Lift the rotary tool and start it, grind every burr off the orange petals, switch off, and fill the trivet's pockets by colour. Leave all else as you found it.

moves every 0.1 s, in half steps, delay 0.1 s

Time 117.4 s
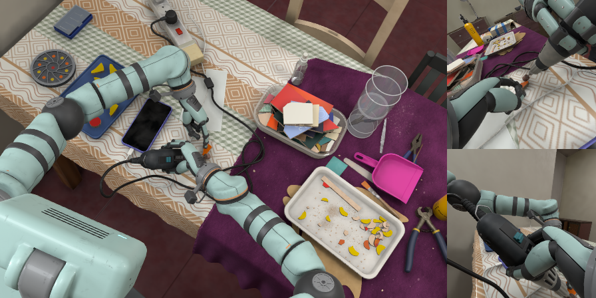C564 R489768369424563516490465593027t512514605i517557607m502552606e563727283 L502786395477592469409491542000t528434579i524408602m505467554e435739377

R503496497
R504496499499498498500
hold
R502496499498498501500
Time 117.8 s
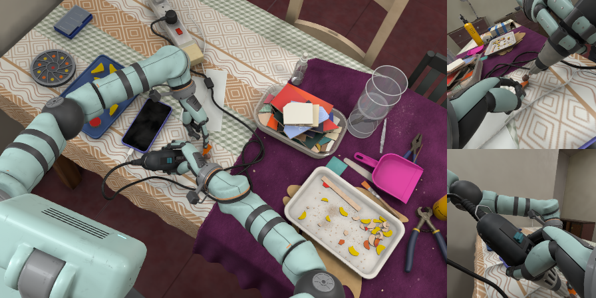C564 R490768368424563514488465593027t512514605i517557607m502552606e563726283 L502786395477592469409491542000t528434579i524408602m505467554e434739377

R502498499
R504498499500498500500
hold
R502496499500498500500
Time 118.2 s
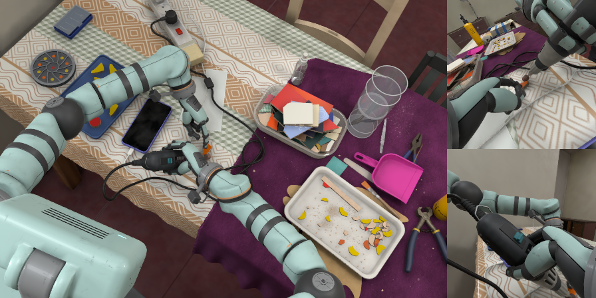C564 R490768368423563513487465593027t512514605i517557607m502552606e563726283 L502786395477592469409491542000t528434579i524408602m505467554e434739377

R502496499
R503496500500498500500
hold
R503496500500498500500 Li493511503
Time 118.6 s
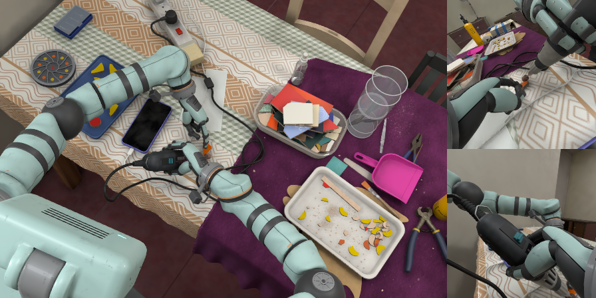C564 R490768368423563512486465593027t512514605i517557607m502552606e563726283 L502786395477592469409491542000t528434579i524408602m505467554e434739377

hold
R503496497500498500500
hold
R503498500500498500500
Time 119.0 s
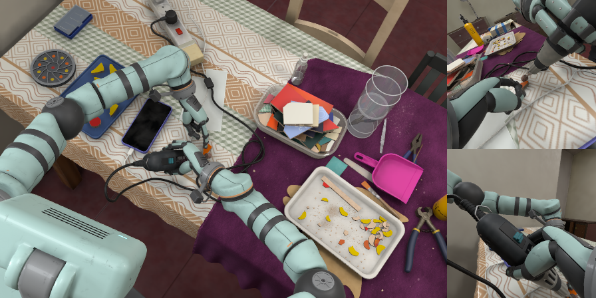C564 R490768368423562511485465593027t512514605i517557607m502552606e563726283 L502786395477592469409491542000t528434579i524408602m505467554e435739377

R503498500
hold
hold
R502496499
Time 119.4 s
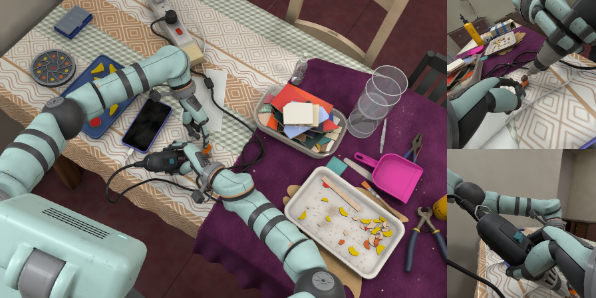C564 R491768368423562510484465592027t512514605i517557607m502552606e563726284 L502786395477592469409491542000t528434579i524408602m505467554e434739377

R502496499499498498500
hold
R502496499500498500500
R504496499
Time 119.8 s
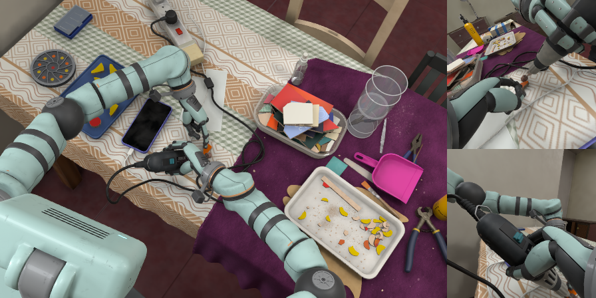C564 R491768368423563510483466592027t512514605i517557607m502552606e563725284 L502786395477592469409491542000t528434579i524408602m505467554e434739377

R504498499500498500500
hold
R502496499500498500500
R503496497500498500500
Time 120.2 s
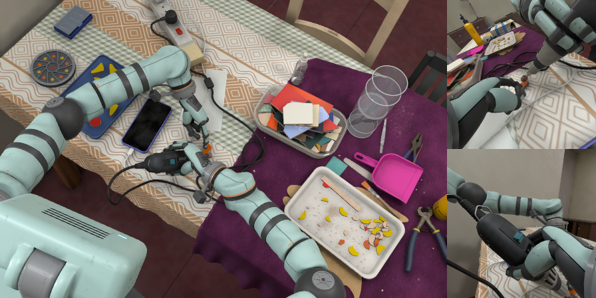C564 R491768368423563509482465592027t512514605i517557607m502552606e563725284 L502786395477592469409491542000t528434579i524408602m505467554e434739377

R504498499500498500500
R503498500500498500500
R503496500500498500500
R502496499500498500500
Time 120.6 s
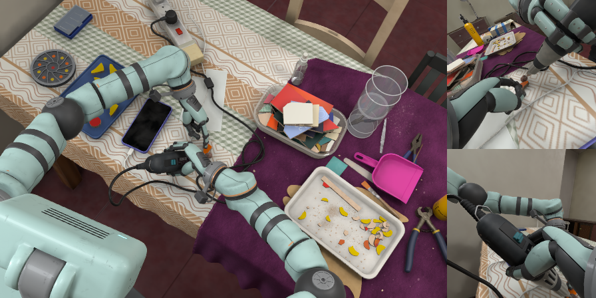C564 R491768367422563508481465592027t512514605i517557607m502552605e563725284 L502786395477592469409491542000t528434579i524408602m505467554e434739377

R503496497500496500500
hold
Li492510502
R503496500499498498500
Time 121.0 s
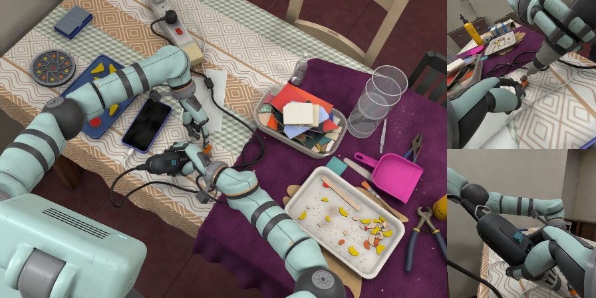C564 R492768367422563506479465591027t512514605i517557607m502552605e563725284 L502786395477592469409491542000t528434579i524408602m505467554e434739377

hold
R503498500500498500500 Li492511503
hold
R503496497500498500500e499508498 Li492512503
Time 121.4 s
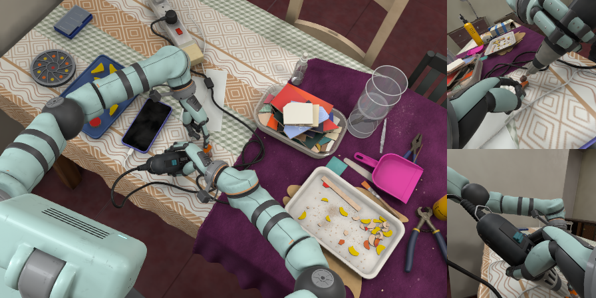C564 R492768367422563505478465591027t512514605i517557607m502552605e563724284 L502786395477592470410491542000t528434579i524408601m505467554e435739377

Re499508498
R503496500500498500500
R503496500 Li493511504
hold
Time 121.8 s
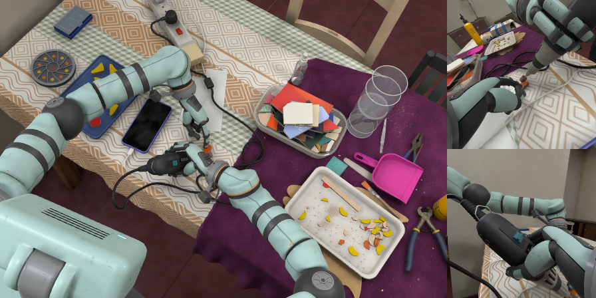C564 R492768367422563504477465591027t512514605i517557607m502552605e563725284 L502786395477592470409491542000t528434579i524408601m505467554e435738377

Li493512504
hold
Li493511503
hold
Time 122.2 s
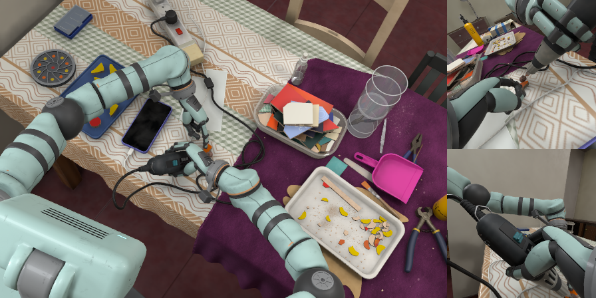C564 R492768367422563504476465591027t512514605i517557607m502552605e563725284 L502786395477592469409491542000t528434579i524408602m505467554e435738377

hold
R500498500
R497498500
R497496500500502500500
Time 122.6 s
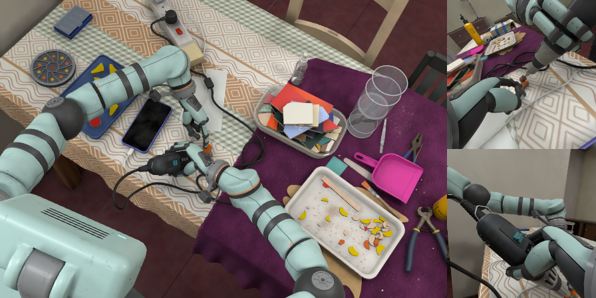C564 R492768367422563504476465591027t512514605i517557607m502552605e563726284 L502786395477592469409491542000t528434579i524408602m505467554e435738377

hold
R500496500
R498496501
R500496500
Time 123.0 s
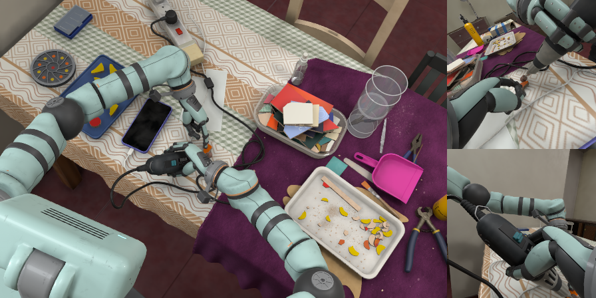C564 R491768367422563505477465591027t512514605i517557607m502551605e563726284 L502786395477592469409491542000t528434579i524408602m505467554e435738377

hold
Li493511502
R504496499500498500500
hold
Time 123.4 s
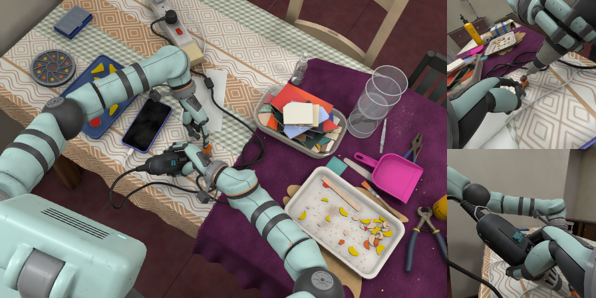C564 R491768367422563505477465591027t512514605i517557607m502551605e563726284 L502786395477592469409491542000t528434579i524408602m505467554e435738377

R503496500500498500500 Li493512503
hold
R502496499500498500500 Li493513503
hold
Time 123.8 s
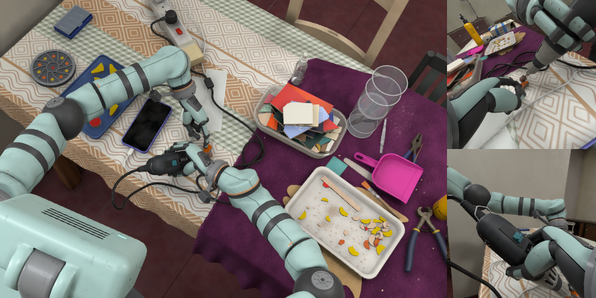C564 R492768367422563504476465591027t512514605i517557607m502551605e563726284 L502786395477592469409491542000t528434579i524408601m505467554e435738377

R503498500500498500500
R503498500
R502496499499498498500 Li493513504
R502496499
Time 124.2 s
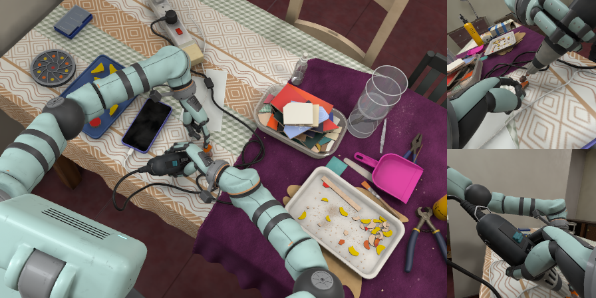C564 R492768366422563503475465590027t512514605i517557607m502551605e563725284 L503786395477592469409491542000t528434579i524408601m505467554e435738377

R503496500500498500500
Li493512504
R503498500500498500500
hold
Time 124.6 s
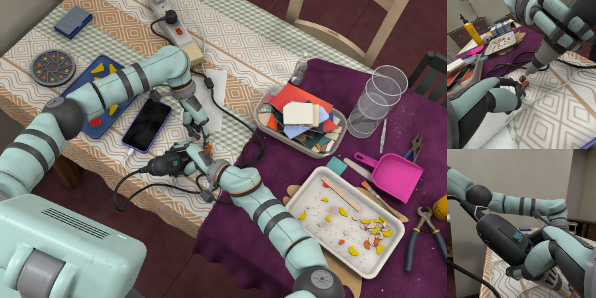C564 R492768366422563502474465590027t512514605i517557607m502551605e563725284 L502786395477592469409491541000t528434579i524408602m505467554e435738377

R502496499500498500500
R502496499 Li493511503
hold
R503496500500498500500
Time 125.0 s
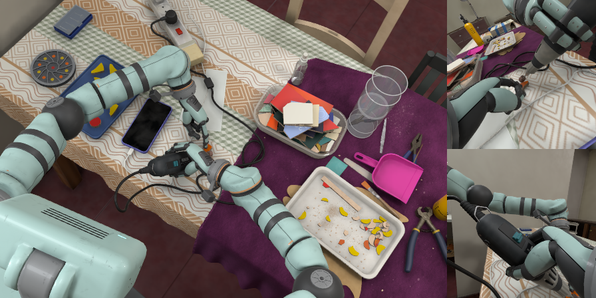C564 R492768366422563501473465590027t512514605i517557607m502551605e563725284 L502786395477592469409491542000t528434579i524408602m505467554e435738377

hold
hold
R502498499
hold
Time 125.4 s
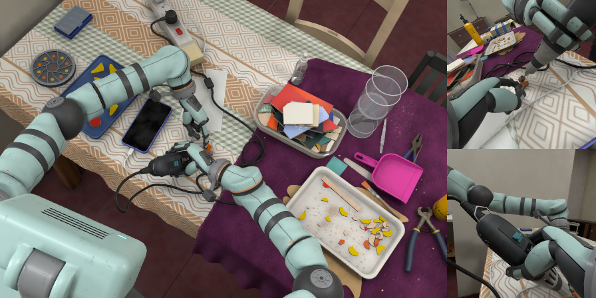C564 R493768366422563500472465589027t512514605i517557607m502551605e563725284 L502786395477592469409491542000t528434579i524407602m505467554e435738377

R503496500500498500500
hold
hold
hold
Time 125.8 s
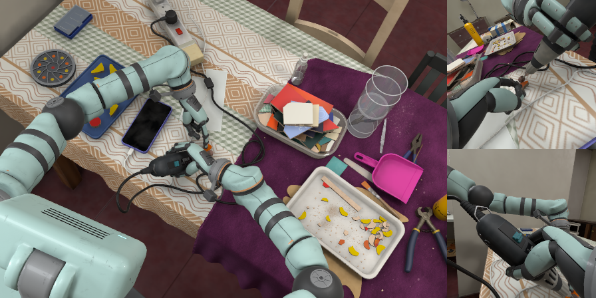C564 R493768366422563500471465589027t512514605i517557607m502551605e562725285 L502786395477592469409491541000t528434579i524407602m505467554e435738377

hold
Li493511503
R503498500
hold
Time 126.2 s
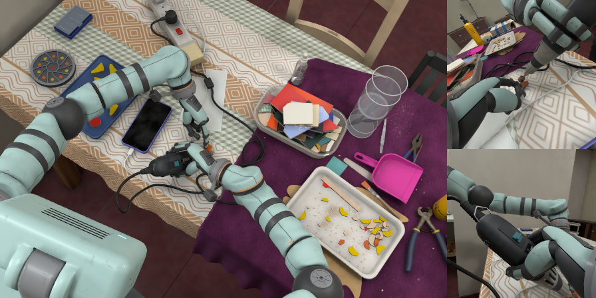C564 R493768366422563500472465589027t512514605i517557607m502551605e562725285 L502786395477592469409491541000t528434579i524407602m505467554e435738377

R501496502
Li493512503
hold
hold
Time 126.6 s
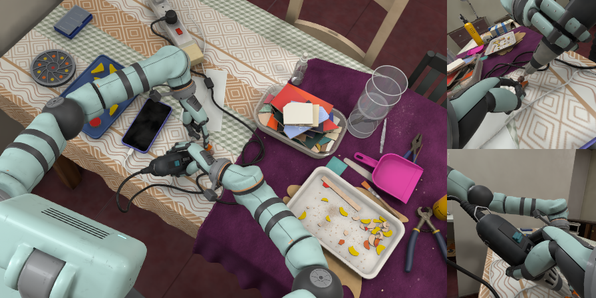C564 R493768367422563500472465589027t512514605i517557607m502551605e562725285 L502786395477592469409491541000t528434579i524407602m505467554e435738377

R503496500
hold
Li493513503
hold
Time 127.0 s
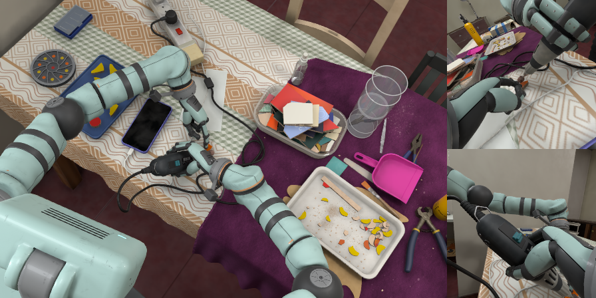C564 R493768367422563500472465589027t512514605i517557607m502551605e562725285 L502786395477592469409491541000t528434579i524407602m505467554e435738377

hold
hold
R501496502500498500500
Li493513503
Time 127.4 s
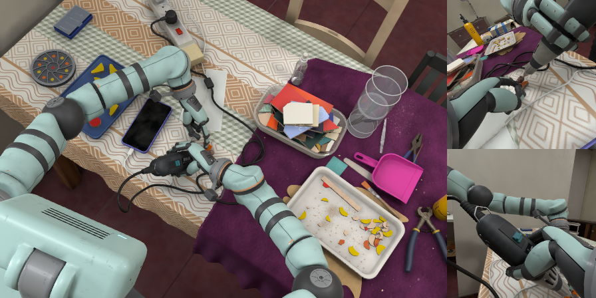C564 R493768367422563500471465589027t512514605i517557607m502551605e562725285 L503786395477592469409491541000t528434579i524407601m505467554e435738377

hold
R503498500 Li493514504
hold
hold
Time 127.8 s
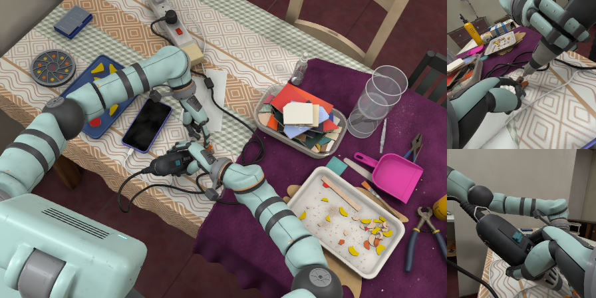C564 R494768367422563499471465589027t512514605i517557607m502551605e562725285 L503786395477592469409491541000t528434579i524407601m505467554e435738377

hold
R502496499499498498500
hold
R501496502
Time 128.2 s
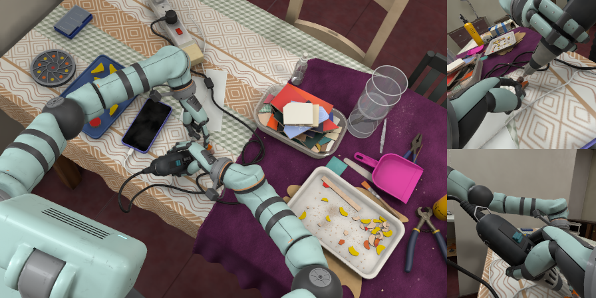C564 R494768367422563499470465589027t512514605i517557607m502551605e562725285 L503786395477592469409491541000t528434579i524407602m505467554e435738377

hold
R503496500
hold
Li493515504
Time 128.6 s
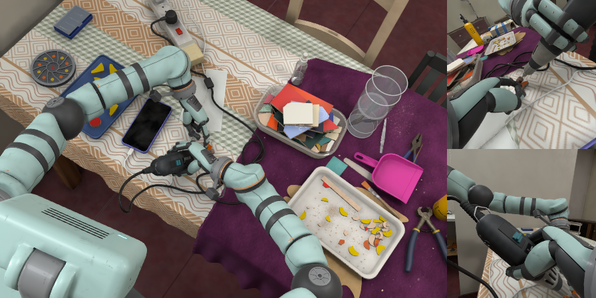C564 R494768367422563498470465589027t512514605i517557607m502551605e562725285 L503786395477592469409491541000t528434579i524407602m505467554e435738377

R501496502500498500500
hold
hold
hold
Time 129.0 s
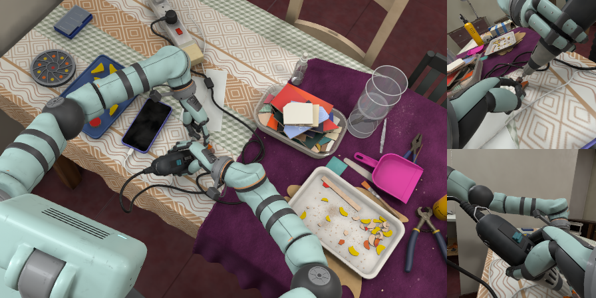C564 R494768367422563498469465589027t512514605i517557607m502551605e562725286 L503786395477592469409491541000t528434579i524407602m505467554e435738377

hold
R503496500
hold
hold
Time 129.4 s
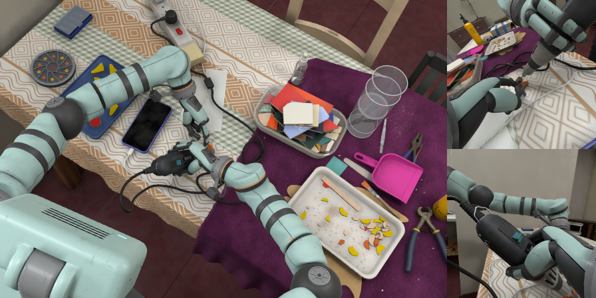C564 R494768367422563498469465589027t512514605i517557607m502551605e562725286 L503786395477592469409491541000t528434579i524408602m505467554e435738377

R502498499500498500500
hold
R501496502
hold
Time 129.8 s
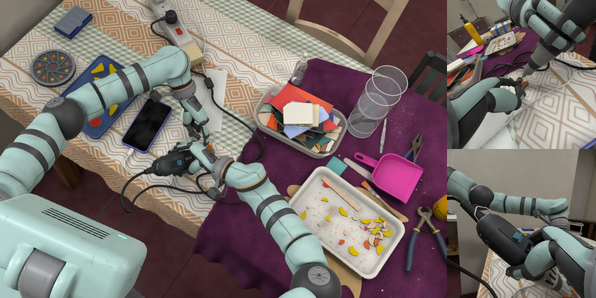C564 R494769367422563497469465588027t512514605i517557607m502551605e562725286 L503786395477592469409491541000t528434579i524408602m505467554e435738377

hold
Li493515504
hold
hold
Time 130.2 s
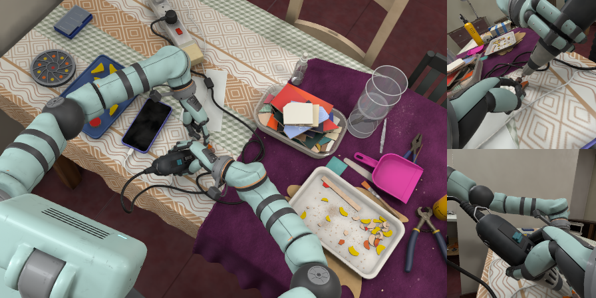C564 R494768367422563497469465588027t512514605i517557607m502551605e561725286 L503786395477592469409491541000t528434579i524408602m505467554e435738377

R502496499
R503498497500498500500
R503498497
R503496497500496500500
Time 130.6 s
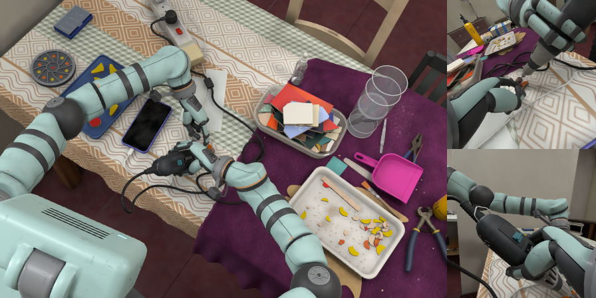C564 R495769367422563496468465588027t512514605i517557607m502551605e562725286 L503786395477592469409491541000t528434579i524408602m505467554e435738377

R502496496
R502496496500496500500
R503498497 Li493516504
R503498497500496500500
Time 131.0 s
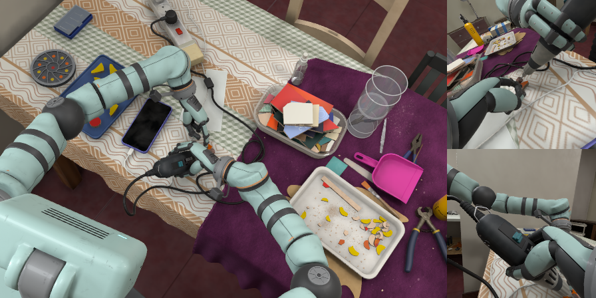C564 R495769366422563495466465587027t512514605i517557607m502551605e561725286 L503786395477592469409491541000t528434579i524408602m505467554e435738377

hold
hold
hold
R503496500
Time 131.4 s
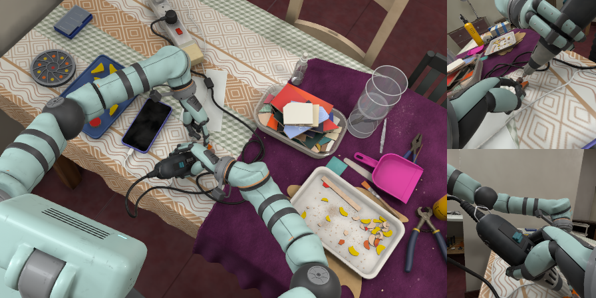C564 R495769366422563494464465587027t512514605i517557607m502551605e561725286 L503786395477592469409491541000t528434579i524408602m505467554e435738377

hold
hold
R501496502
hold
